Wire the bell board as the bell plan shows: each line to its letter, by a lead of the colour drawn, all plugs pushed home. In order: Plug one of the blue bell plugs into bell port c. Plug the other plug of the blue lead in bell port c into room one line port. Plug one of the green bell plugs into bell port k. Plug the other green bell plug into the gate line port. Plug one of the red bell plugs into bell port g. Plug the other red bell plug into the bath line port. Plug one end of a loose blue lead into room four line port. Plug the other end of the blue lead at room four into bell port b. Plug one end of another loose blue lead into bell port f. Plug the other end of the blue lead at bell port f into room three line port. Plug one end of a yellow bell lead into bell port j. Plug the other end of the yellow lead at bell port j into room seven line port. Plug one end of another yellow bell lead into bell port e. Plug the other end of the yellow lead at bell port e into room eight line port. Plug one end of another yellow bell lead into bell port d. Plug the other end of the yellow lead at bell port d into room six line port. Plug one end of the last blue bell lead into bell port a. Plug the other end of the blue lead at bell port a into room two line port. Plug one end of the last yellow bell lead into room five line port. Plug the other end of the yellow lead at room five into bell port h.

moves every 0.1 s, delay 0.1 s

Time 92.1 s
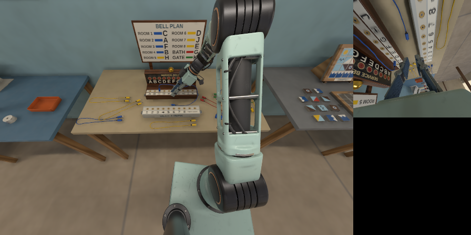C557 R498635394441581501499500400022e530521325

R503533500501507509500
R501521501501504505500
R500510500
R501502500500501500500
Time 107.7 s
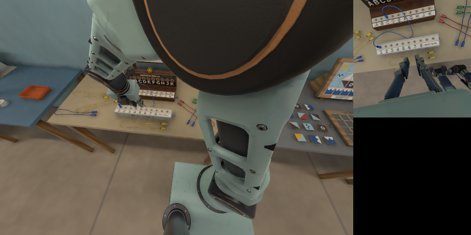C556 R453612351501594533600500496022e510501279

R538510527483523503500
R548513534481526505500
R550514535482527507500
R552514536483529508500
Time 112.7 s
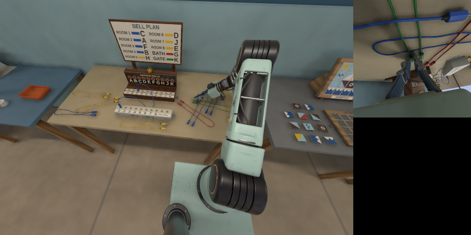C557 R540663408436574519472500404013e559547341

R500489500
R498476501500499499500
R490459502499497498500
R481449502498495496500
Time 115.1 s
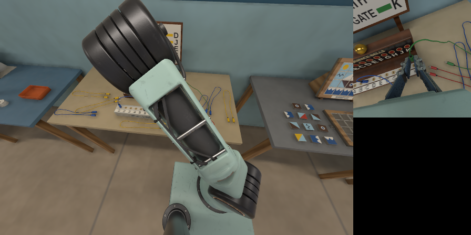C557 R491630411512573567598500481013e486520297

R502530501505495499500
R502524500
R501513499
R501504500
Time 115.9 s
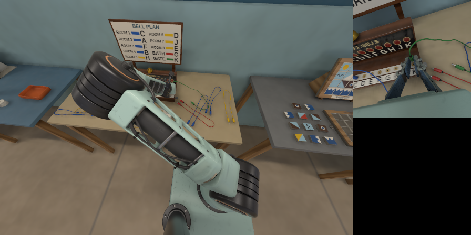C557 R491642411509569572599500488013e471535297

hold
hold
hold
hold
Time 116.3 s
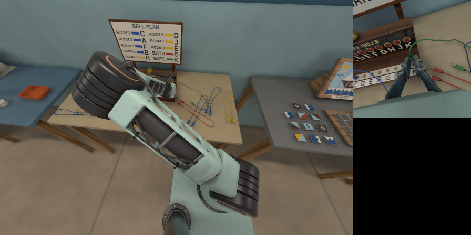C557 R491642411509569572599500488013e471535297

R498504498
R497508496501500500500
R497509497
R499507499
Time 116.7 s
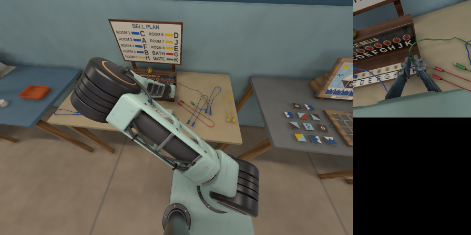C557 R490644410509568573599500488013e469537296

R500506501
R500507501
R499507501
R499505501
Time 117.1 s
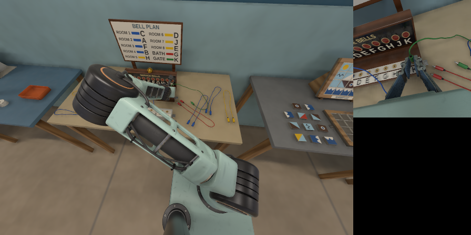C557 R490647410509568573599500488013e467541296

R500504500
R501505499
hold
hold
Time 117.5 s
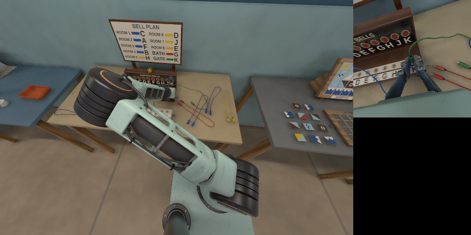C556 R490648411509568573599500488013e466542296

hold
hold
R500505499
R500509499
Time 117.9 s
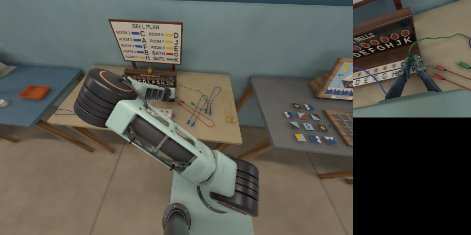C556 R490649411509567573599501488013e466543296

R500512499
R500512498
hold
hold
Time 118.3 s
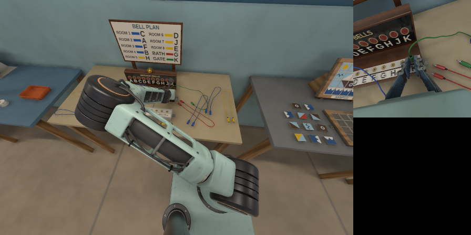C556 R490651411509567574599501488013e464546296

R500505499
R500503499
R500502499
hold
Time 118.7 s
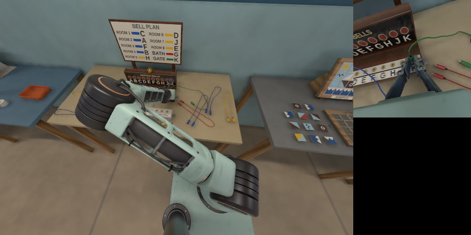C557 R490651410509567574599500488013e464546296

hold
R500502499499500500510
R500502499499500500509
hold
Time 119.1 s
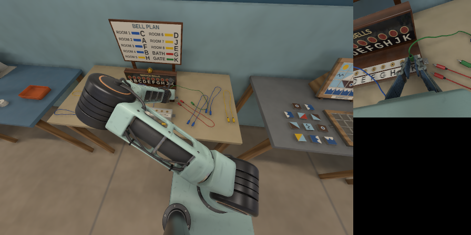C557 R490651410509568573599500488019e465545296

hold
R500498496
R499490488
R497479480500501500500
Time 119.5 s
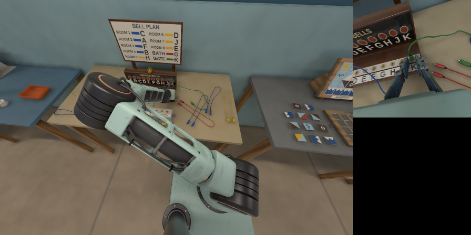C557 R490650409509568573599500488022e465544296

R496470474499502500500
R497464472495508500500
R500458472491516502500
R506461471487523504500e546449494
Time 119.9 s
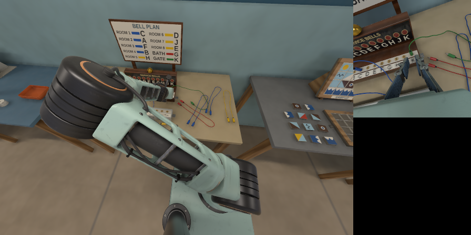C557 R489637397514571569598500479022e470531285

R515476469484527505500e540464504
R519488467483529508500e534476510
R522493467484530510500e529483512
R523495468485530511500e527487513
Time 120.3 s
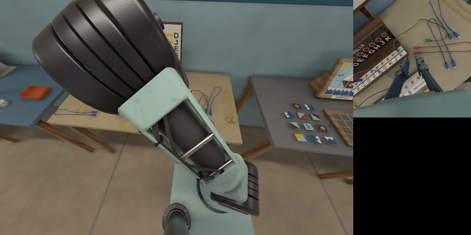C557 R495627383528586542582501443022e487514285

R522497472486529513500e525489514
R523498477487530515500e525491515
R523499483489529515500
R523501488491530516500
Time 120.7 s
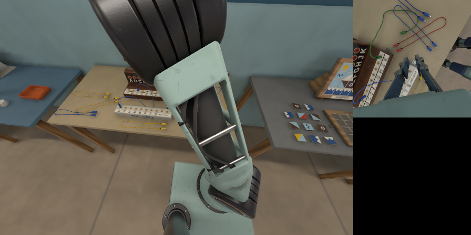C557 R505626372521597513550501413022e498509290

R523502494494530518500
R522503500496529518500
R521503507497529518500
R520506514499529518500e520503520
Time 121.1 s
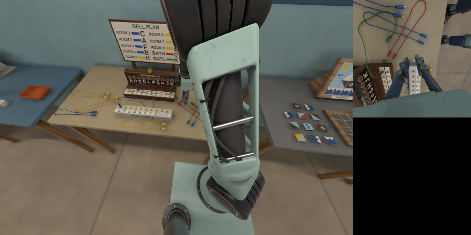C557 R515627370497600501507501400022e509507297

R520508520502529518500e520505521
R520509526504529517500e522506521
R519510530506529517500e522507521
R517511532508528516500
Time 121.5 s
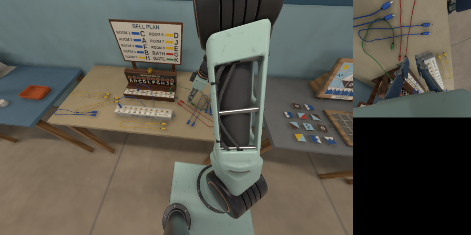C557 R523631380473596510464500407022e518509307

R518512532510529515500
R516516528511528514500
R512523521511525511500e517509515
R508528513510521508500e510512516
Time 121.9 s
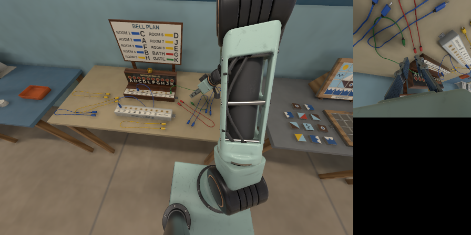C557 R530637393462584538429499430022e528512314

R504527506508515505500
R502520501505508502500
R500510499
R499503499500501500500
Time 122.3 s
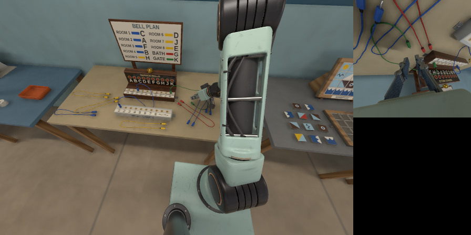C557 R533647396465578553417500445022e531517321

hold
hold
hold
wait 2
R500507501
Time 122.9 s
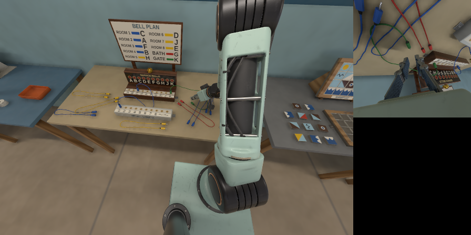C557 R532647396465578553416500445022e531518321

R501515501501499500500
R501522502501498500500
R501524502500498500500
R500521501
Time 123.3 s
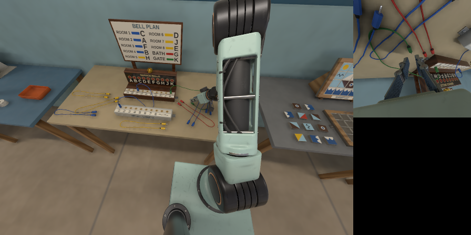C557 R533654396464577552417500444022e531522326

R500516500
R500513499
R500512500
R500507500
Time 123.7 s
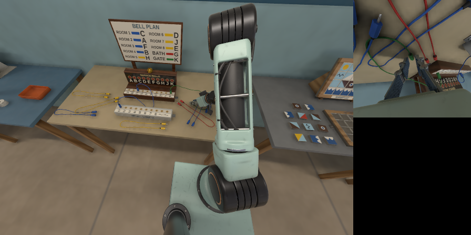C557 R533661396464577552418500443022e531528331

R500502500
hold
R500500500500500500478
hold
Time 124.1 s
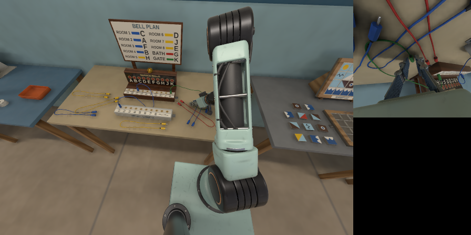C557 R533662397464577552418500443022e531530332

hold
hold
hold
hold
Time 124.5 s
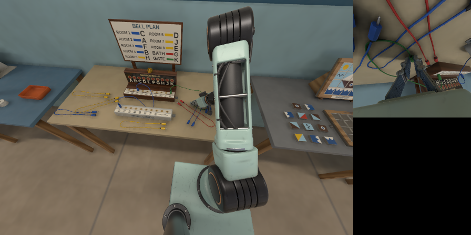C557 R533662397464577552418500443013e531529332

Re495502501
Re485506503
Re477509503
R500501500e475511503
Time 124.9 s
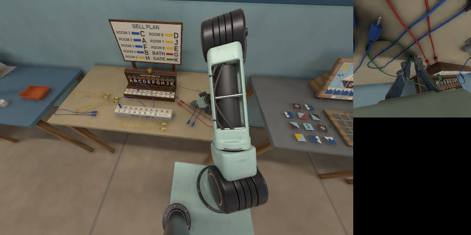C557 R533663396464577552418500443013e528531333

R500500500e475511502
R500491500e483501497
R499480499500499500500e493487489
R493464496500496500500
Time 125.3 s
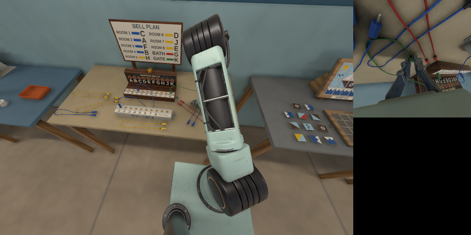C557 R533660396464577552418500443013e518534333

R485452493499492499500
R478446491498486498500
R475445490497481498500
R475456495497474498500e500483480
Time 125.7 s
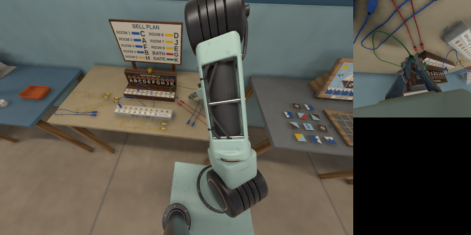C557 R525639393458579545428501431013e518519320

R479471500497469497500e498501500
R483486504497467496500e498512514
R487493506497466495500e498518521
R487496506498466495500e498521522
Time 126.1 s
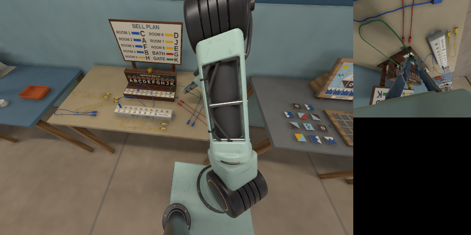C557 R517627393448583519466500406013e518517317

R486496506499466495500e496521520
R486496504501467493500e492518516
R485497503502468492500e489515510
R483497501503468490500e484512504
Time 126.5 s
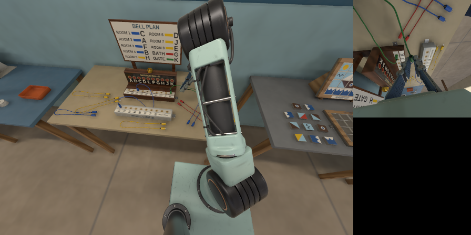C557 R511626395454589492517500401013e515525325

R484497498505470488500e480506497
R483496495508470486500e475497487
R483497492510471485500e472491477
R483498489513474485500e470484466
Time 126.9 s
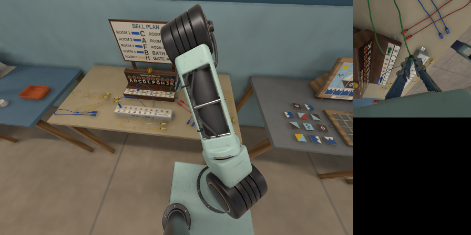C557 R503624394478596485560500420013e507528324

R483499486517476484500
R483499483520478483500
R483499480523480484500
R484501479525482485500
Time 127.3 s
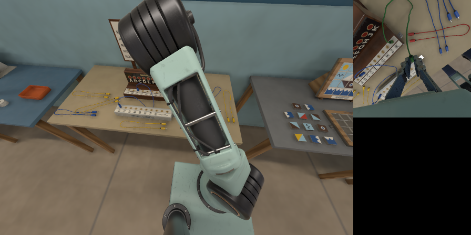C557 R496624388504600508584501446013e495519306

R486501478526484486500
R486503478527485488500
R486506478527485490500
R489513480525486492500
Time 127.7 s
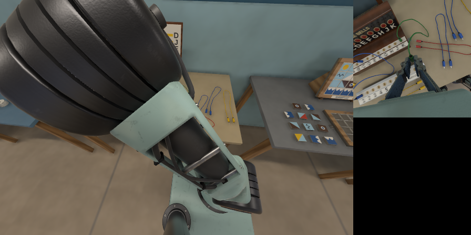C557 R489625378515586548595501469013e488512278

R492521482522488494500
R495528486518491497500
R498534488513493498500
R501532493507496499500
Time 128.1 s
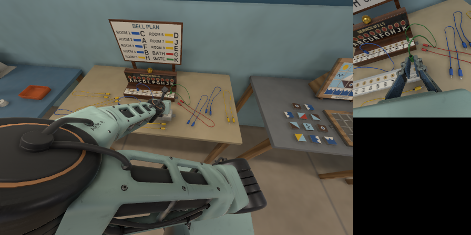C556 R486635371511566574599500485013e470526257

R501526497
R501516499
hold
hold
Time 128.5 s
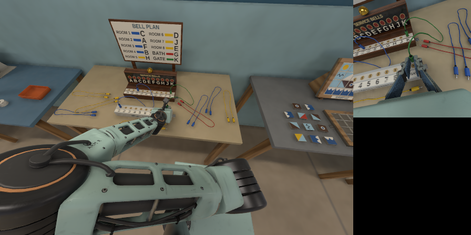C557 R486644370510563577599500488013e460539255

hold
hold
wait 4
Re503495505
hold
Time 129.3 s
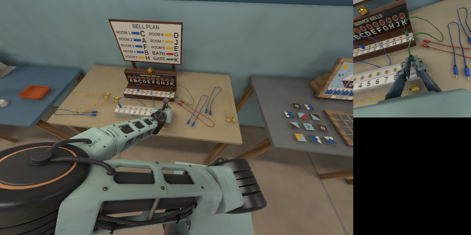C557 R486644370509563577599500488013e461538256

R499502498e501497502
R496504494501499500500
R496505493
R498505496501500499500
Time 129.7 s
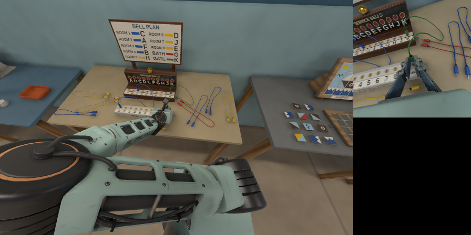C557 R485645368509563577599500488013e461538256

R500504500
R500504501
R500504501
R500504502
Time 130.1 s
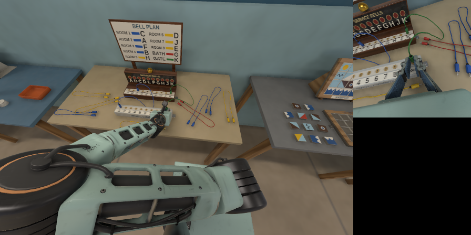C557 R485647368510562578599499488013e459541254

R500504501
R500504500
R500503499
hold
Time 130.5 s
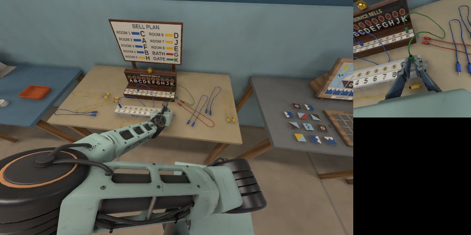C557 R485649368510562578599500488013e458542256

hold
hold
R500505499
R500508499
R500510498
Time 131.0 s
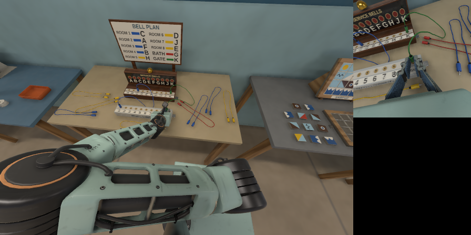C556 R485649368509561578599500488013e458543255

R500511498499500500500
hold
hold
R500503499
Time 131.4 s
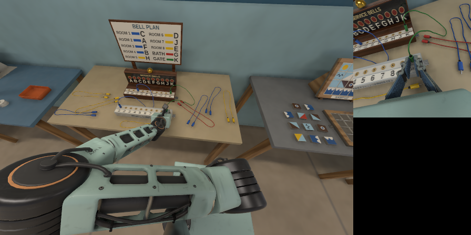C556 R484652368509560579599500488013e456547255

R500501499
hold
hold
R500501499499500500510
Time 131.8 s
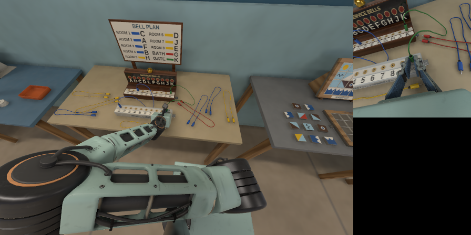C557 R484652368509561578599500488013e457545256

R500501499499500500509
hold
hold
R499497498497500500500
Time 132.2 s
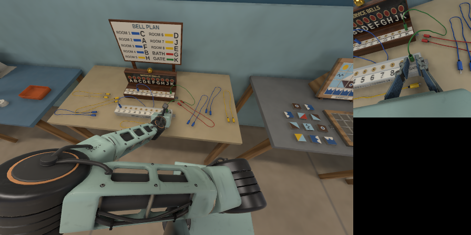C557 R485652368509562578599500488022e457545256

R499492495492500501500
R499485491486500502500
R499479489480500503500
R498475488477501503500
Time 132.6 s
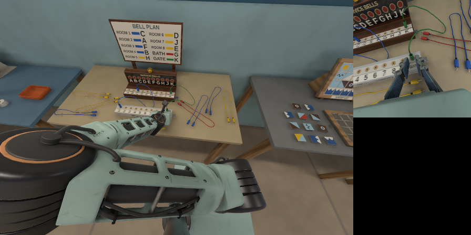C557 R484648365509571570599500488022e465532261

R498473488477502503500
R499470489477505503500
R500466491475510504500e548475523
R502469492475517506500
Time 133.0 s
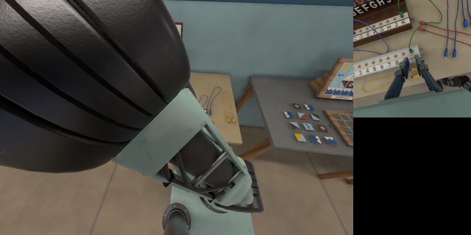C557 R484637360507590542599500484022e492508273

R506478492479524507500
R511487493483528507500
R514494495486529508500
R516497498488531509500e503504517
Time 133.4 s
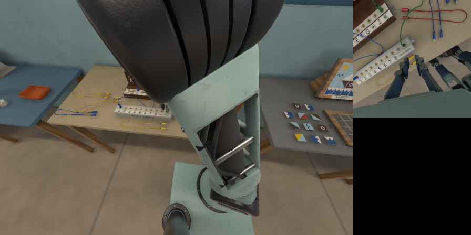C557 R487626357505599510588500453022e501505281

R517499501489531509500e503504517
R517500504490531510500e506504520
R517501510492530512500e509504521
R517502515494530512500e510505522
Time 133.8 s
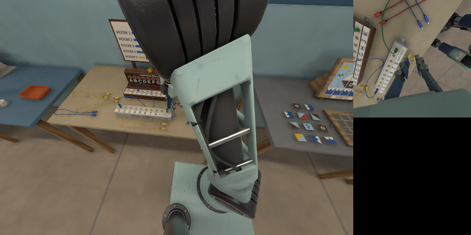C557 R494626357491599494557500418022e504506289

R517504519495530513500e510506524
R516505525497530514500
R517507532498531514500
R516509539500530513500
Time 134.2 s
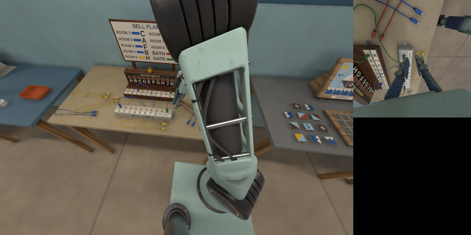C557 R501627366468595496514500401022e508509300

R517512546502530514500e511515531
R516513550504531514500e510517530
R515514551505531513500e511516527
R513518545506529511500e510515523
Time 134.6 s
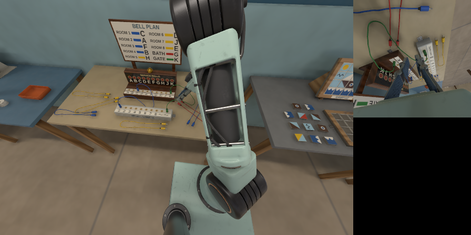C557 R509632385451586516469500405022e513515313

R511525535507526510500e507516521
R507529522507521507500
R504529511505515504500
R501521503503509502500
